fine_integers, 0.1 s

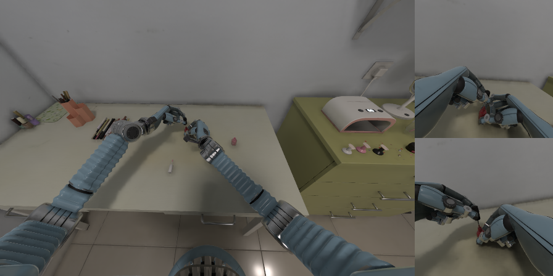R 637 113 23, 19 75 -64, 98 -18 8, 0, tips 18 72 128, 16 107 127, 6 65 81, -9 64 58, -22 62 51. L 636 127 91, 5 -76 -65, -100 0 -7, 0, tips 18 -78 126, 17 -105 127, 7 -70 79, -10 -64 58, -22 -63 51. Camera 154 2 509, 67 2 -74, 3 -100 0
63690,11252,2310,-18686,-16227,-9529,0,1807,7218,12805,1614,10687,12670,647,6462,8121,-941,6396,5791,-2213,6250,5054,63580,12662,9055,17008,-17587,8537,0,1825,-7820,12647,1667,-10510,12696,664,-6980,7939,-952,-6426,5755,-2209,-6287,5060

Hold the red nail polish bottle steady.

63701,11268,2259,-18688,-16225,-9529,0,1740,8870,12242,2020,8532,12040,744,6448,7709,-962,6436,5791,-2153,6247,5028,63609,12680,8717,17011,-17578,8526,0,1533,-8278,12470,1721,-9935,12598,763,-6865,7554,-1001,-6444,5772,-2122,-6239,5102
